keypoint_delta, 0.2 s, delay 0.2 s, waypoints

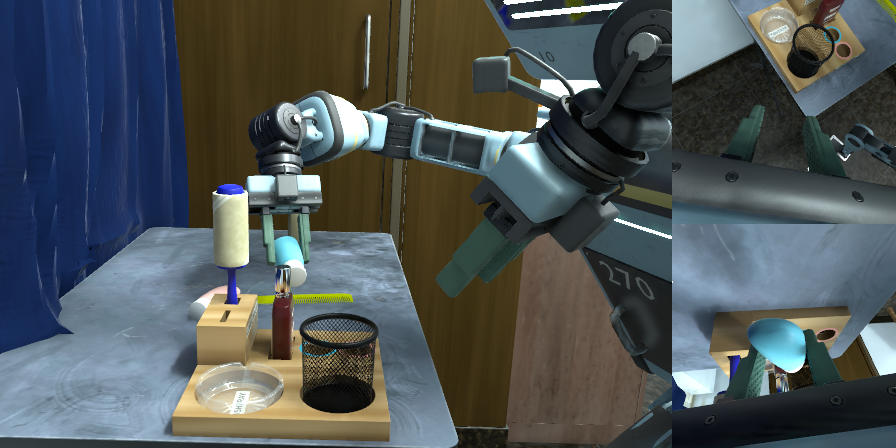R -65 259 862, 12 86 -50, 97 0 24, 40. L 113 149 463, -43 80 41, 70 0 72, 42. Base. Camera 373, 1 24 97, 100 -3 0

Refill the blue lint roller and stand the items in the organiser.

R511442452509524547493524567 L500500501500500500501500499 B500500500
